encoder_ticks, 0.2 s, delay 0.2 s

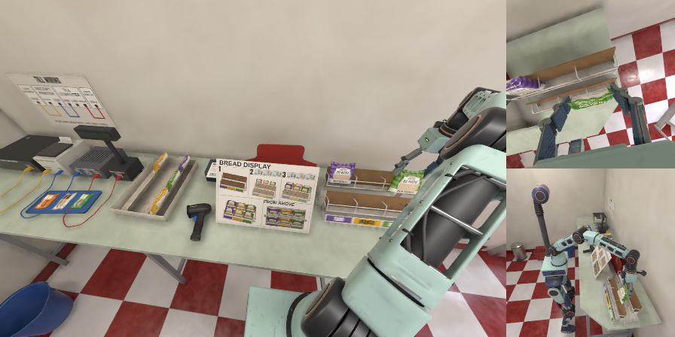R joints 43 48 5 54 -2 77 -37, 531 -413 256, 4 1 -100, -4 -100 -1, 88. Torso joints 437. Base. Camera 1 144 727, 71 8 -70, 12 -99 0
2534,2599,2106,2657,2026,2919,1631,88,437,0,0,2048

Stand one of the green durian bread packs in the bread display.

2555,2678,2106,2609,2024,2881,1589,87,437,0,0,2048
